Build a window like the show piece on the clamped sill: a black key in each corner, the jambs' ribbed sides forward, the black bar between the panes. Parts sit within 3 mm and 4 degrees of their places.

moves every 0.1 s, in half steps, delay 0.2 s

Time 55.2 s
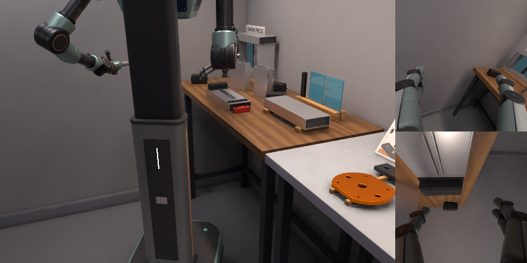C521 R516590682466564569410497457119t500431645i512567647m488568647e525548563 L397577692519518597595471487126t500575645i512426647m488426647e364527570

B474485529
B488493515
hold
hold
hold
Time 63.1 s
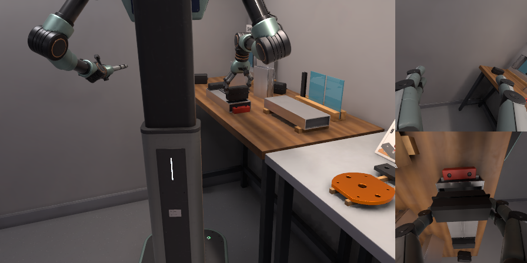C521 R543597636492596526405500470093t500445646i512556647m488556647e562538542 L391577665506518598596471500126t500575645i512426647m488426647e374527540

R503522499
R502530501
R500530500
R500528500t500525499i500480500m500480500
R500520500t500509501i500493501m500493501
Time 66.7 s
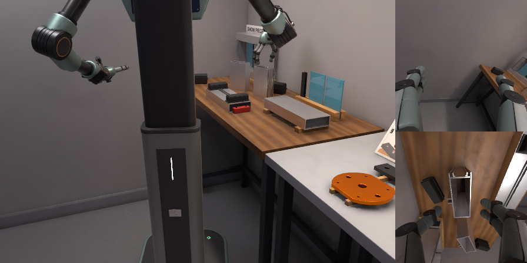C521 R584574686492599515411499454072t500455646i512544647m488544647e583532599 L393579660503521598594466504126t500575645i512426647m488426647e379527535

hold
hold
hold
L498500499
hold
hold
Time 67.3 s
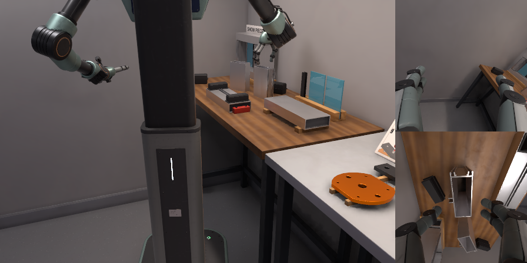C521 R584574687492598515411500454073t500454646i512545647m488545647e582532600 L393579660503521598594466504126t500575645i512426647m488426647e379527535

hold
R499504496
R499512496
R499526496
R501536496t500504500i500496500m500496500
R501542498t500512500i500488500m500488500
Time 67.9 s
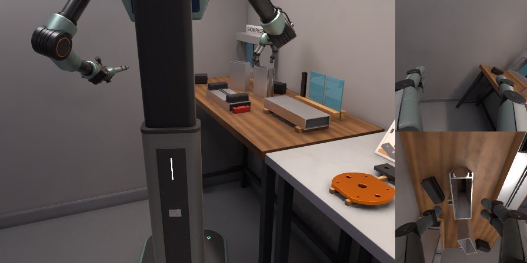C521 R584576686492599515411500454073t500454646i512545647m488545647e582532599 L393579660503520598594466504126t500575645i512426647m488426647e379527535

R499540497i500488500m500488500
R499530497t500511500i500489500m500489500
R499518497t500509498i500493499m500493499
R499508497t500520494i500486497m500486497
Rt500531488i500477493m500478493
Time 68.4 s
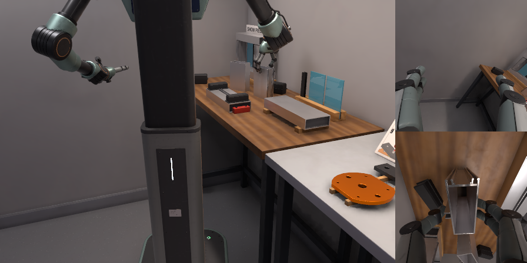C521 R584586686492598515411500454050t500465646i512533647m488533647e579535599 L393579660503521598594466504126t500575645i512426647m488426647e379527535

Rt500530489i500478494m500478494
Rt500530489i500477493 L500498500
Rt500531488i500476493m500476493
Ri500475493
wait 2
R499494497500502500500
R499488496500504500500
R502474494500510500500
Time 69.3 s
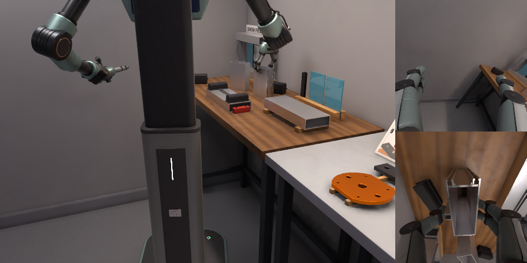C521 R584586686492598516411500454046t500468644i512532646m488531646e579535599 L393579660503520598594466504126t500575645i512426647m488426647e379527535

R505462491498520499500
R507456483496536499500
R511454478496550501500
R512456477496558501500
R515460473496564501500
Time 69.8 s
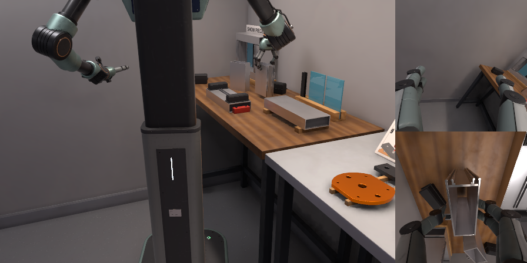C521 R585581685495599515405500469046t500468644i512532646m488532646e581534597 L393579660503521598594466504126t500575645i512426647m488426647e379527535

R515464473496566501500
R515462473498564499500
R514462475498564499500
R516462471498566499500
R515462473501566498500
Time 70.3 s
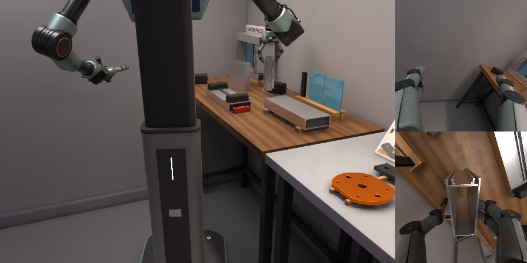C521 R589572679502599513403499524046t500468644i512532646m488532646e588529593 L393579660503521598594466504126t500575645i512426647m488426647e379527535

R515462473501566496500
R515464473501564496500
R513464473503562497500
R512466475503556497500
R511470478503550497500
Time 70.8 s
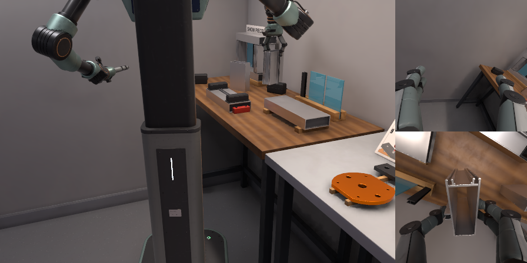C521 R594563672511599509434501575046t500468644i512532646m488532646e595522589 L393579660503520598594466504126t500575645i512426647m488426647e379527535

R507476483503536499500
R503484490501520498500
R500490494501510498500
hold
R497494497500500500500
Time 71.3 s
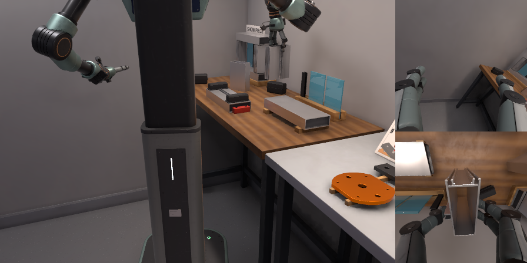C521 R597557667517598506467500594046t500468644i512532646m488532646e600516587 L393579660503520598594466504126t500575645i512426647m488426647e379527535

hold
B501501500
B502506500
B505515499
R494494500 B509526499
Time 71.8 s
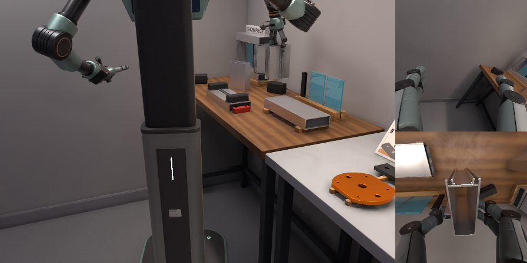C521 R597557667517598506469500595046t500468644i512532646m488532646e600516587 L393579660503520598594466504126t500575645i512426647m488426647e379527536

B513537498
B516546498
B519553498
B520558498
B521562497
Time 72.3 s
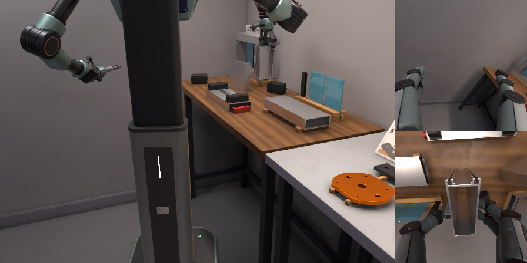C521 R583557672517598506469500595046t500468644i512532646m488532646e585517593 L379579666503520598594466504126t500575645i512426647m488426647e363527542

B522563497
B522563497
B522562497
B519556497
B518550497
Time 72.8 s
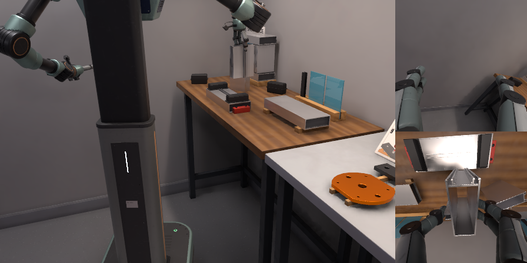C521 R552557684517598505470500595046t500468644i512532646m488532646e553516604 L348579680504520598594466503126t500575645i512426647m488426647e332527555

B515543498
B512534499
B508524499
B504511499
hold
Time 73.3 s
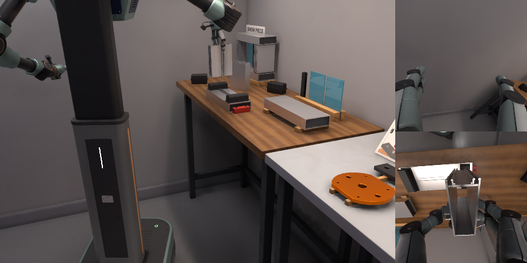C521 R527557693517598505471500596046t500468644i512532646m488532646e529516613 L323580691505521598594465502126t500575645i512426647m488426647e307527566

hold
Rt500530489i500474492m500475493
hold
hold
hold
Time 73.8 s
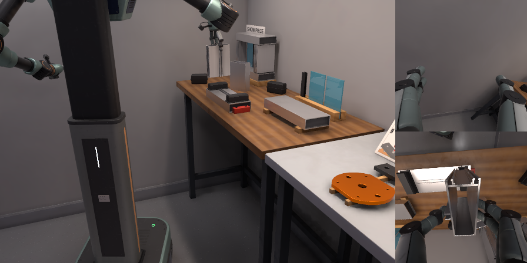C521 R526557694517598505471500596046t500468644i512532646m488531646e526516614 L322579692505520598594466502126t500575645i512426647m488426647e304527567

hold
hold
hold
R499500497
R496504499
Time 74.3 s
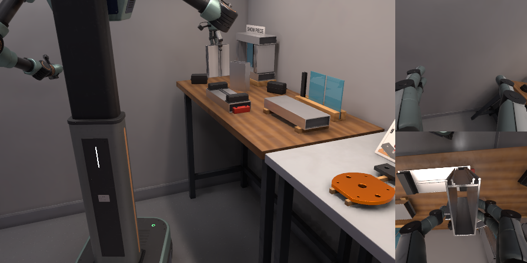C521 R525557694517598505471500596046t500468644i512532646m488531646e526516614 L321579692505521598594466502126t500575645i512426647m488426647e304527568

R494512500500498500500
R493518502
R495524503499498502500
R495524503
R495524503502498501500
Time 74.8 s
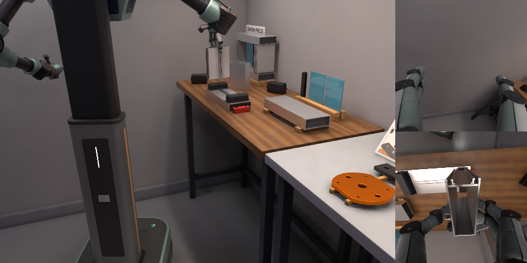C521 R524560694517598505470500595046t500468644i512532646m488531646e524519614 L321579692505521598594466502126t500575645i512426647m488426647e304527568

R496524501
R496526499
R497526497
R496526499
R499524497t500523493i500480494m500481495
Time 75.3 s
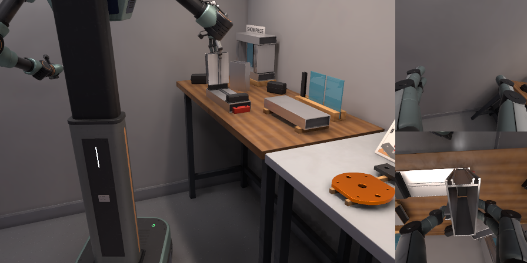C521 R524568696516599506469499595046t500468644i512532646m488532646e520524614 L321579692505521598594466502126t500575645i512426647m488426647e304527567

R499514497t500508499i500493499m500493499
R499504497t500499500i500501500m500501500
Rt500498500i500502500m500502500
R497498497t500498500i500503500m500503500
Rt500498500
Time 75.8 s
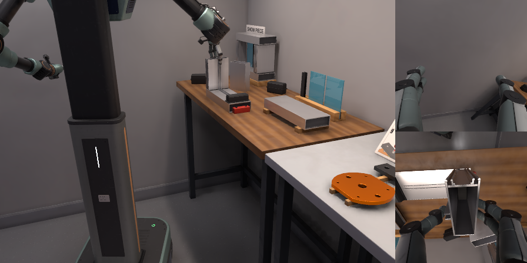C521 R524574696516599506469499595049t500467645i512533646m488533646e517527614 L321579692505521598594466502126t500575645i512426647m488426647e304527567

R499498497i500502500m500502500
hold
Rt500499500
Rt500499500
Rt500499500
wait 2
R499498497
hold
R499498496
hold
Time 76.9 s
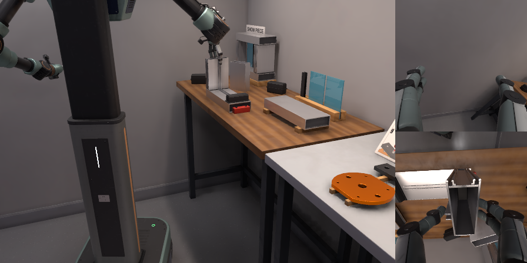C521 R524574695516599506469499595056t500463645i512536646m488536646e517527613 L321579692505520598594466502126t500575645i512426647m488426647e304527567

R499498497
hold
R498494499t500491500i500508500m500509500
R498488499t500483500i500517500m500517500
R500474500t500478500i500524500m500524500
R502460501500502500500t500474500i500522500m500522500
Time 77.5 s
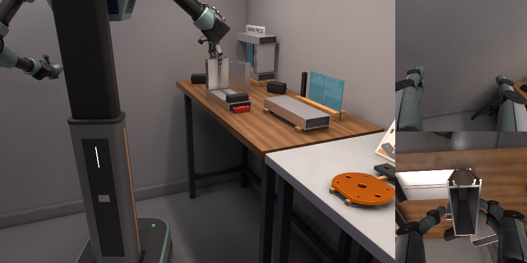C521 R524574695516599506469499595059t500461645i512538646m488538646e517527613 L321579692505520598594466502126t500575645i512426647m488426647e304527567

R505452504502512501500t500479501i500518501m500519501
R510450509506524502500t500488501i500513500m500513500
R515456518510536503500t500495500i500509500m500508500
R524466524513548504500t500497499m500504499
R527474528515556505500
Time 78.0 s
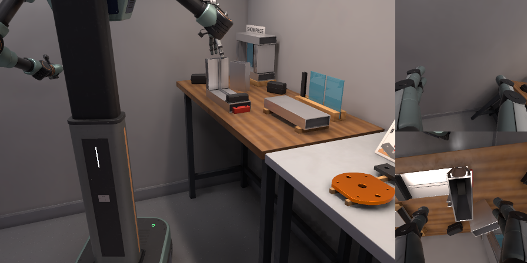C521 R525564697516599507477497597125t500428646i512569647m488570647e521522615 L321579692505520598594466502126t500575645i512426647m488426647e304527567

R531478529518562504500
R532482531518562504500
R532486531517562506500
R531492529517560506500
R532496529517562506500
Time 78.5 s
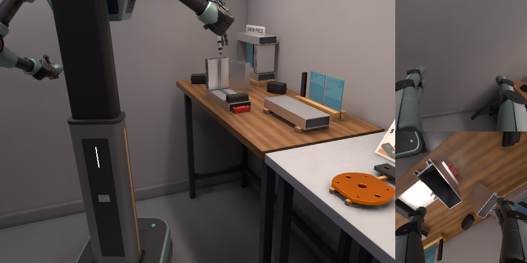C521 R532558705517598512528484595126t500425645i512574647m488574646e522520621 L321579692505520598594466502126t500575645i512426647m488426647e304527567

R532500529517562507500
R531504527517562507500
R529508526517560507500
R530512524518562508500
R528514524518560508500
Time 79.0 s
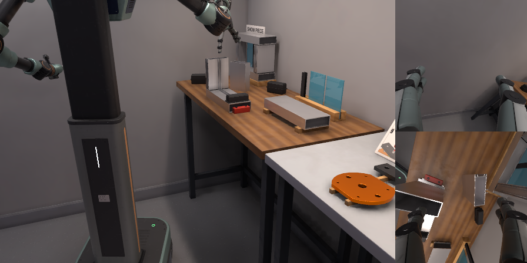C521 R541558713518597516574476562126t500425645i512574647m488574646e520520627 L321579692505520598594466502126t500575645i512426647m488426647e304527567

R525516521517560507500
R523518520517560507500
R524520518518562510500
R523522520518560510500
R522522518518560510500
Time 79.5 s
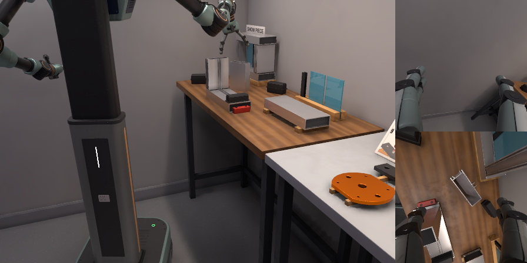C521 R549562720521596520597477509126t500425645i512574647m488574646e517522632 L321579692505520598594466502126t500575645i512426647m488426647e304527567

R520524517518562510500
R518524514518560510500
R517522514518556510500
R513520513516548509500
R510516509512540508500
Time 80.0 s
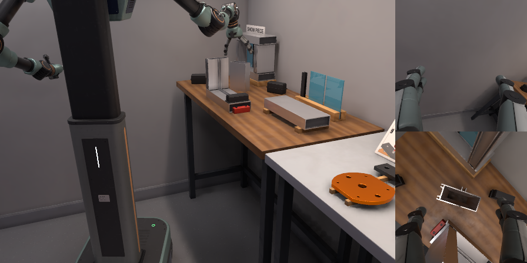C521 R555569725523595523588490453126t500425645i512574647m488574646e514522637 L321579692505521598594466502126t500575645i512426647m488426647e304527567

R504510506507526504500
R502504501504514501500
hold
hold
hold
